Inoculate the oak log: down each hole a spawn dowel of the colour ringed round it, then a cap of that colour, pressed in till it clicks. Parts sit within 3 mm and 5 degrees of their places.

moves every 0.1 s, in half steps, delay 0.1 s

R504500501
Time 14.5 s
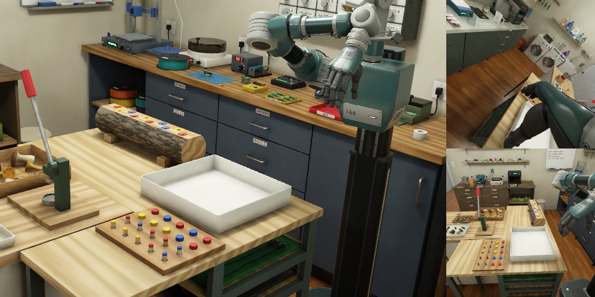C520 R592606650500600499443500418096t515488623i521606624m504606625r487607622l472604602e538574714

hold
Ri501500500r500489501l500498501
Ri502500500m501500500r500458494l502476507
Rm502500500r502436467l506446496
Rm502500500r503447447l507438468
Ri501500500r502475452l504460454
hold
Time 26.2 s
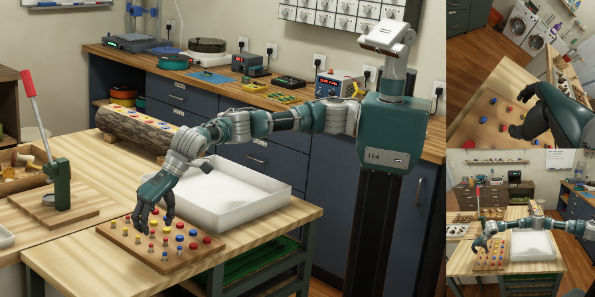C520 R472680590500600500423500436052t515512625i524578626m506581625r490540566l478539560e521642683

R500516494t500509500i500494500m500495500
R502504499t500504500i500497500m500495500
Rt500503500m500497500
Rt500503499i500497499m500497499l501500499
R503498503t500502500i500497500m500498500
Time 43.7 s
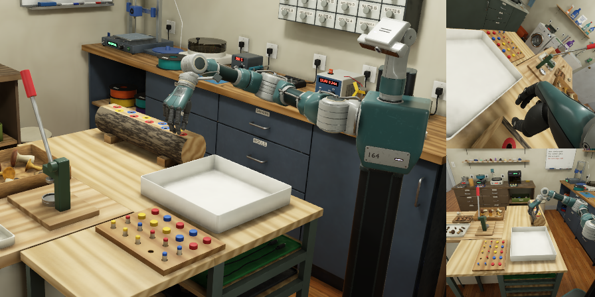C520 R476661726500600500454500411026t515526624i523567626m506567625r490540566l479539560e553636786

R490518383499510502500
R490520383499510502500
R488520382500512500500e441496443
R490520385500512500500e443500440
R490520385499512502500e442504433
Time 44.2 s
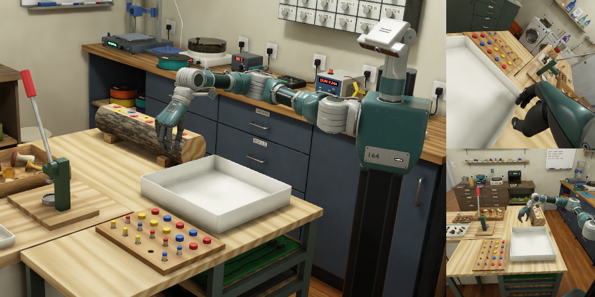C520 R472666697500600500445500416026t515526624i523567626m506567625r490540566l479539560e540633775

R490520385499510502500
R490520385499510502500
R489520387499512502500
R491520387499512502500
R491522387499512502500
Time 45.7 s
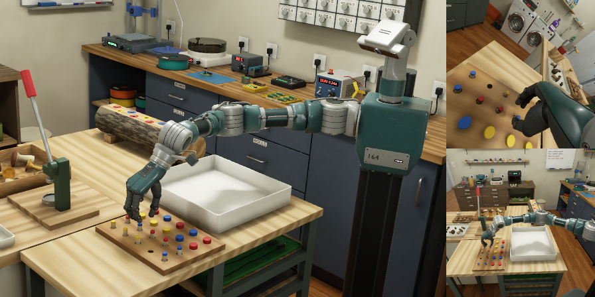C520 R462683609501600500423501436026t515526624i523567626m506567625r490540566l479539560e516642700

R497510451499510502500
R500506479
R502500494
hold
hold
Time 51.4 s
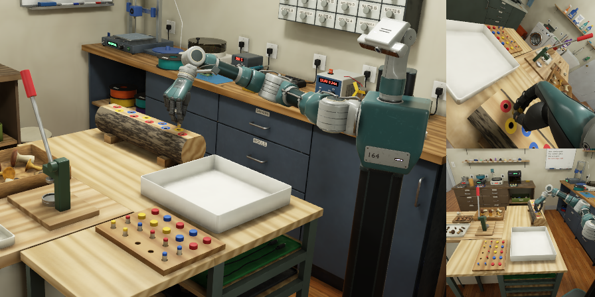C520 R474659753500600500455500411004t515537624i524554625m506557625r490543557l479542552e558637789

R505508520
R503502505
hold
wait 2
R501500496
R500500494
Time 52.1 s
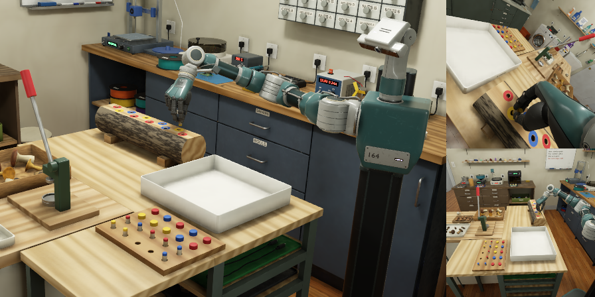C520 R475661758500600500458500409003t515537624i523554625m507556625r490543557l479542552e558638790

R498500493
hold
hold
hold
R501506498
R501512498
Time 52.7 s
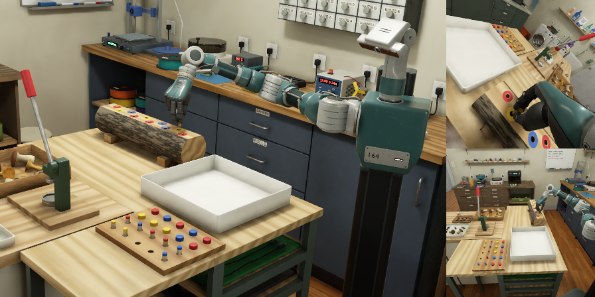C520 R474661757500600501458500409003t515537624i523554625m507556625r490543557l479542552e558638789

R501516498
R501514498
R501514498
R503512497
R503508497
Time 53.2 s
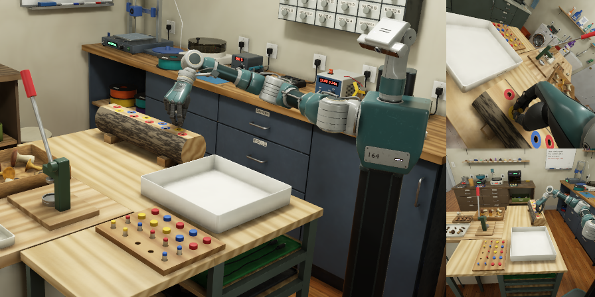C520 R474665758500600500458500409003t515537624i523554625m507556625r490543557l479542552e558639790

hold
Rt500507498m499495498
Rt500508498i499496499r500500499l500500499
Rt500506498i499497499m500496498
R502500499t500502500i500499500m500499500l500500499
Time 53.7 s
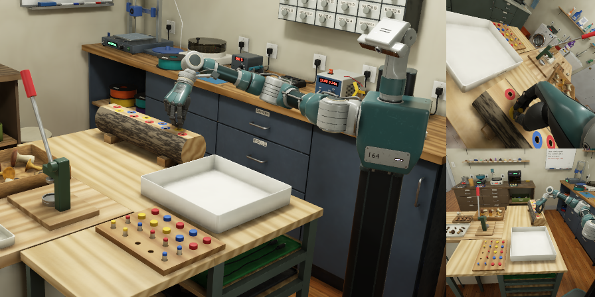C520 R474665757499600500458500409003t515537624i523554625m506556625r490542557l479542552e559640790

R502498499t500499500i500501500m501501500r500500501l500500501
Rt500498500i500502500m500502500r500500501
Rt500498500i500502500m500502500
R503498497t500497500i500503500m500502500
R501492496t500494500i500508500m500506500r500500501l501499501
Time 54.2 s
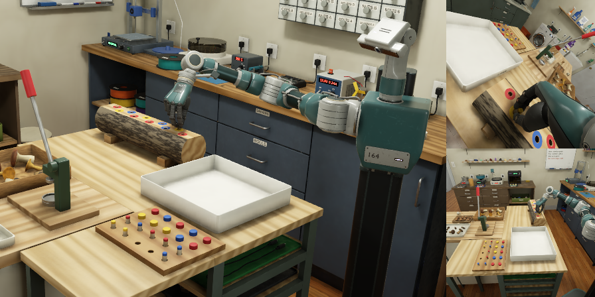C520 R474665758500600500458500409008t515535624i524556625m506559625r490542557l478542552e559640790

R501472496t500492500i500511500m500510500r500500502l501498503
R501454496m500508500r500497504l500500503
R501462496m500504500r500497504l500500503
Rr500498504l500500503
R501498496
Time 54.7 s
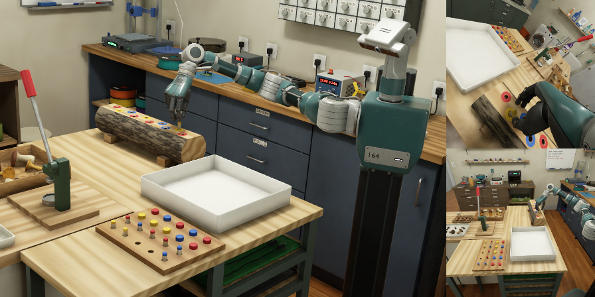C520 R474658758500600501458500409026t515527624i524567625m506568625r490540562l478541556e557637789

Rr500500502
Rm500499500r500500502l500500502
R503508497
R502518499t500501500i500499500m500498500r500501502l500499502
R502522499t501504500i500498500m500499500r500501501
R502520499t500502500m500499500
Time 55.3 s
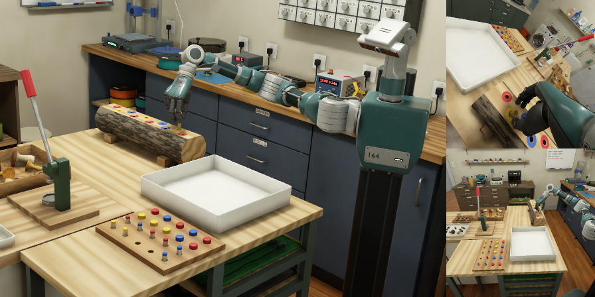C520 R474660757500600500458500409025t515526624i524567625m506567625r490540565l478540559e558638789

R502518499t500505500i500495500m500496500
R502516499t500504500i500495500
Rt500504500i500495500m500496500
Rt500504500i500494500m500496500
Rt500504500i500495500m500496500
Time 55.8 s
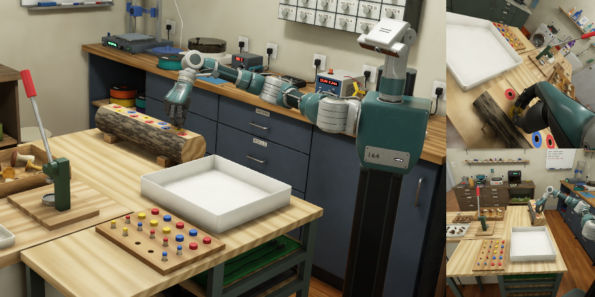C520 R474665758500600500458500409014t515532624i524561626m506562625r490540566l478539560e559640790

Rt500504500i500496500m500496500
Rt500500499i500499500m500500501
Rt500503499i500498499m500499499r500500499l501500499
Rt500506498i499497498m500497498r500500497l501500497
Rt500503499i500498499m500498499
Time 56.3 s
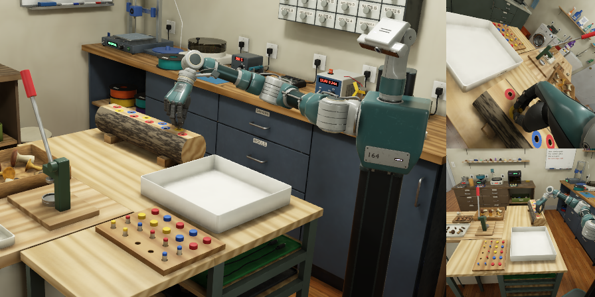C520 R474665758500600500458500409006t515536624i524556625m506559625r490540565l479539559e559640790

Rt500503499r500500497
Rt500504499i500498500m500498499r500500497l500500498
Rt500505499m500497499l500500498
Ri499497499r500500497l500500498
Rt501506499i499497499m500496499r500500497l501501498
R501500496t501506498l501501498
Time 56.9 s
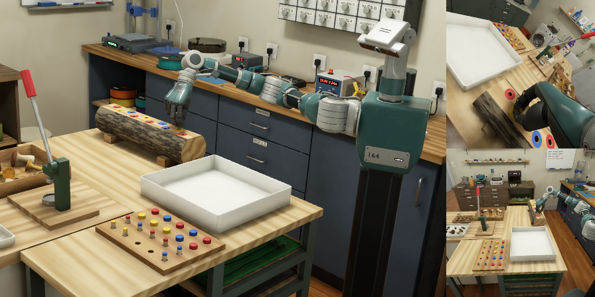C520 R474665758500600500458500409004t515538624i524555625m506559625r491540561l479539555e559640790

Ri499497499r499501498l500501498
R498498499t500507498m499496498r499501498l500500498
R496496499l500501498
R503496497
R510496493t500506498m500496499r500501499l500501499
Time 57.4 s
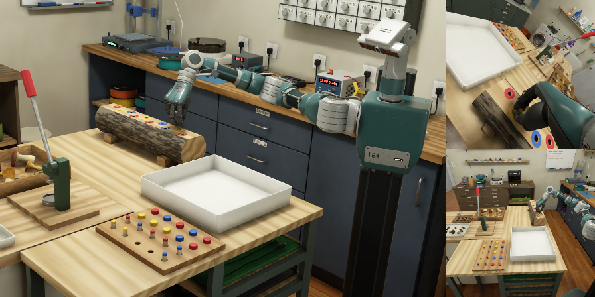C520 R474664758500600500458500409003t515538624i523554625m506558625r490541557l479541552e558640790

R507496496
R498496499
R496496499
R501496496
Rt500506498m500495498r500501499
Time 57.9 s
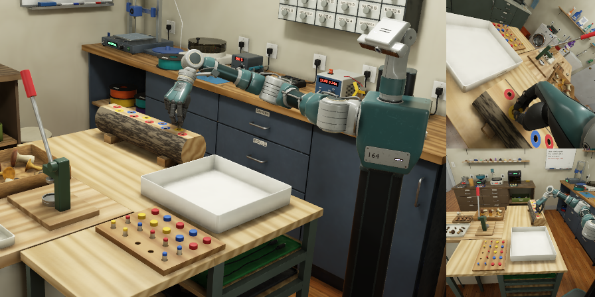C520 R474664758500600500458500409003t515538624i523554625m506558625r490542556l478542551e558639790

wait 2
R501498496
Rt500507498
hold
Ri500497499
R501500496t500508497
R499502496m500494497
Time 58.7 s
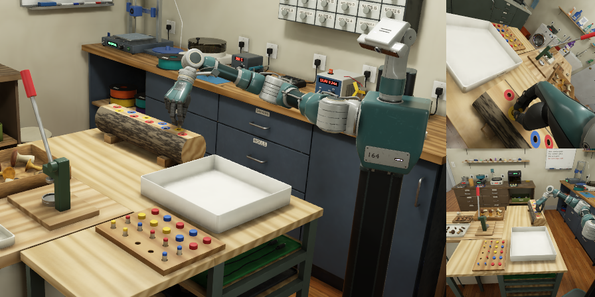C520 R474663758500600500458500409002t515539624i523554625m506558625r490542556l478542551e558639790

R499508496
R499512498i499497499
R501510498t500509497
hold
hold
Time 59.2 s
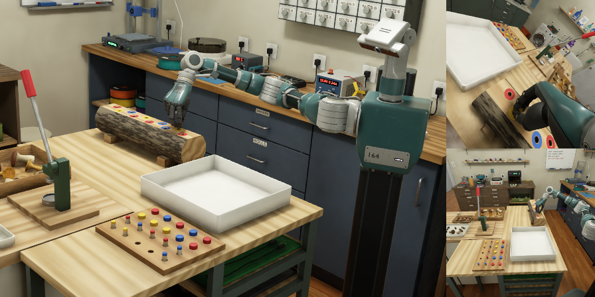C520 R474665757500600500458500409002t515539623i524553625m506558625r490542556l478542551e558640790

hold
R503500497t500505499i500499500m500497499
Rt500499500i500499500m500499500
Ri500501500m500501500
Rt500498500i500502500m500502500
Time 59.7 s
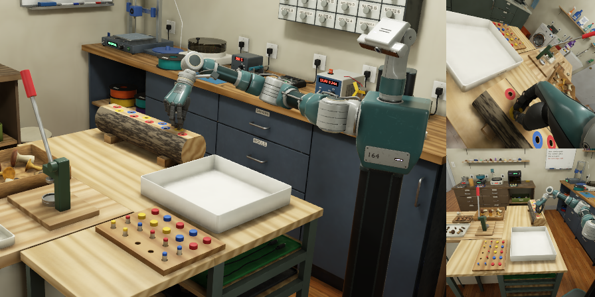C520 R474666757500600500458500409003t515537624i524553625m506559626r490542556l478542551e558640790

Rt500498500i500503500m500503500
R501492498t500497500i500504500m500503500
R501478496t500491500i500511500m500508499r500500503l500500502
R501468496m500506499r500499503l500499503
R501476496i500508501m500504500r500498507l501497504
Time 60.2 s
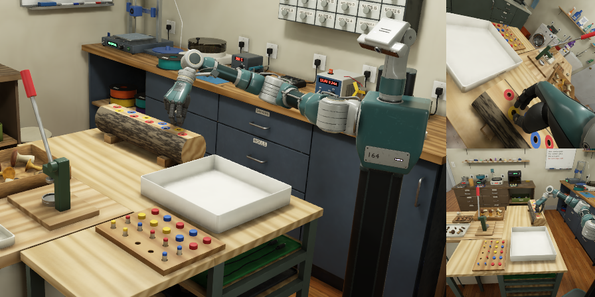C520 R474663757500600500458500409016t515532624i524561625m506565625r490542557l478541552e558639790

Ri500504501r500499504l501498505
Rt500498500r500499503l500500503
Rr500500502l500500503
R502498494r500500502
R505500476500502500500r500500502l500500502
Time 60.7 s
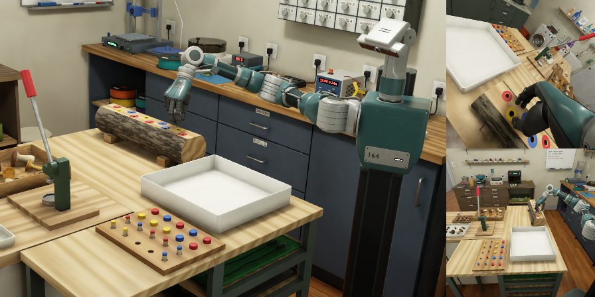C520 R474661757500600500458500409025t515527624i524567626m506567625r490541563l478539558e557638789

R508502452500506500500r500500502
R510506424500506500500r500500502l501500501
R509508403500506500500
R511512389500506500500
R512514385500508500500
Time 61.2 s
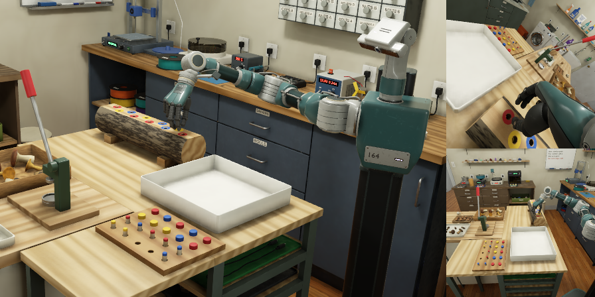C520 R475662741500600500454500411026t515526624i524567626m506567625r490541566l479539559e557639789

R512514385499508502500
R512514385499506502500
R512514385500506500500
R512516385500506500500
R512516385500508500500
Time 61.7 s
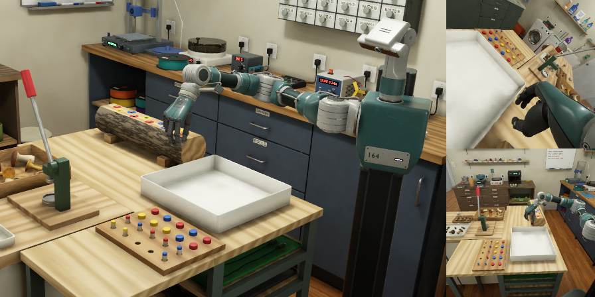C520 R478666712500600501449501414026t515526624i524567626m506567625r490541566l479539559e550636785

R512516385499508502500e452496459
R512514385499506502500
R512514385498506501500
R512516387500508500500
R512516387500508500500
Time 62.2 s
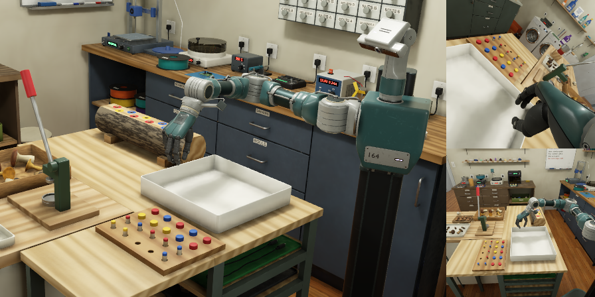C520 R480670683500600500444500417026t515526624i524567626m506567625r490541566l479539559e537634773

R512516385500506500500
R512516387499506502500
R514516387499506502500
R514514387499508502500
R514516387499508502500
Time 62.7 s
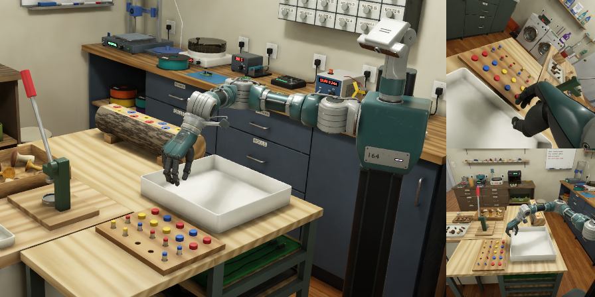C520 R482674653500600501439501421026t515526624i524567626m506567625r490541566l479539559e524634753

R513516389499506502500
R513516389499506502500
R513516389498506499500
R513516389500508500500
R513516389499508502500e494510390
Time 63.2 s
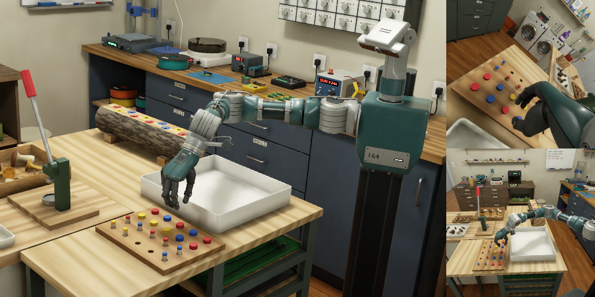C520 R485679624501600501434501425026t515526624i524567626m506567625r490541566l479539559e516639727

R516516388499506502500e503510388
R513514389498506501500e511512391
R513516398499506502500e517512390
R512516408499508502500e523510400
R510512428499508502500e523508421
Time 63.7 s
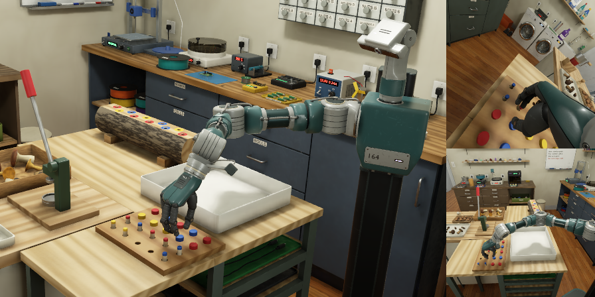C520 R487683596500600501430501429026t515526624i524567626m506567625r490541566l479539559e517642698

R508510452498506501500e517504442
R505504476498504501500
hold
hold
hold
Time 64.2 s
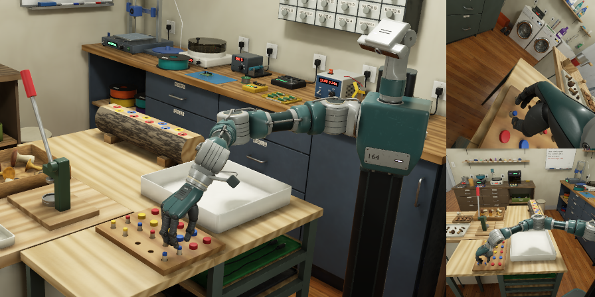C520 R488685587500600500427500431026t515526624i524567626m506567625r490541566l479539559e520643686

hold
hold
R503498503
R503498505
R503498505
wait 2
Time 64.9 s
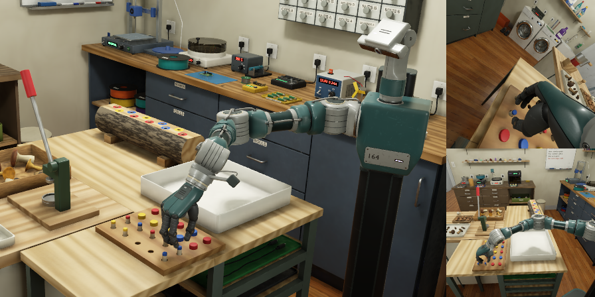C520 R488685588500600500427500431026t515526624i524567626m506567625r490541566l479539559e520643687

R504510501i500498500m500498500
R506522502t500501500m500499499
R505528504t501505499i499496499m500497499r500500499l500500499
R503524503t500503500i500495499m500496500r500500501l500499500
R503514503t500503501i500494500l500500501
Ri500496500m500497501r500500501l500500501
